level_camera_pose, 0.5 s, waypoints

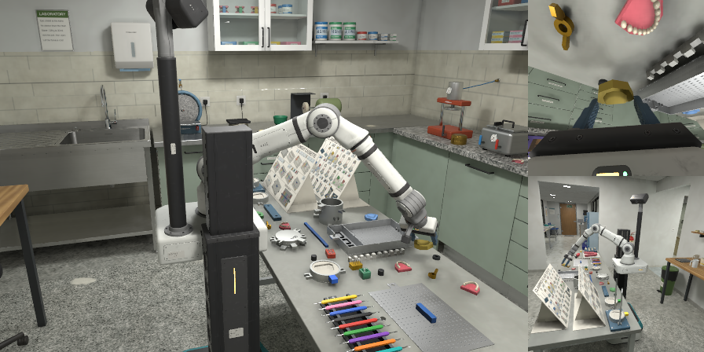R 554 633 1272, 44 78 45, -79 9 61, 64. Base. Camera 713, 0 30 95, 100 0 0
R638658568544578545421509561064 B500500500

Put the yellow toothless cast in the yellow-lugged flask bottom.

R628633594547578542414551504054
